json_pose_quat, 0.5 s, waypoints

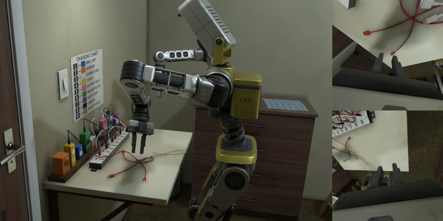R 377 -313 213, -10 34 -94, 0 -94 -34, 27. L 351 179 97, -4 49 -87, -86 -47 -22, 25. Base. Camera -22 1434 672, 19 -94 -29, -98 -21 3
{"right": {"position": [0.377, -0.313, 0.213], "rotation": [0.171, -0.984, -0.009, 0.049], "gripper": 0.027}, "left": {"position": [0.351, 0.179, 0.097], "rotation": [0.210, -0.844, 0.472, 0.142], "gripper": 0.025}, "base": [0.000, 0.000, 0.000]}

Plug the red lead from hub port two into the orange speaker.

{"left": {"position": [0.308, 0.199, 0.063], "rotation": [0.268, -0.694, 0.600, 0.294]}}
